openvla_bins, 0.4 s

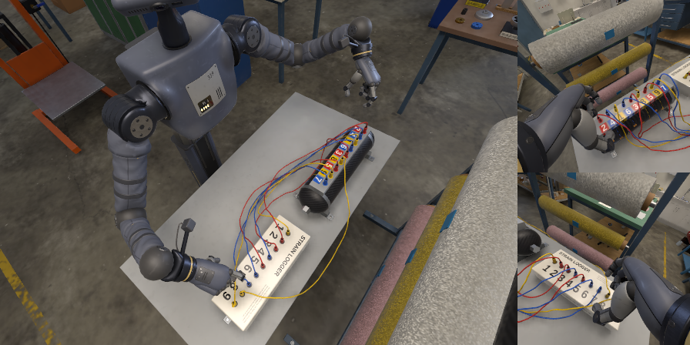R -84 268 736, 24 21 95, 88 36 -31, 40, tips 15 9 116, 15 84 117, 6 43 74, -10 40 66, -21 39 60. L 340 -252 906, -20 70 69, -65 -62 44, 40, tips 15 -9 115, 15 -84 116, 6 -44 74, -10 -41 66, -21 -39 59. Base. Camera 978, -8 -52 -85

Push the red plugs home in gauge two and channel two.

104 139 116 130 131 131 105 128 128 128 128 128 128 128 128 128 128 128 128 128 128 128 117 122 125 128 126 127 106 128 128 128 128 128 128 128 128 128 128 128 128 128 128 128 128 128 128
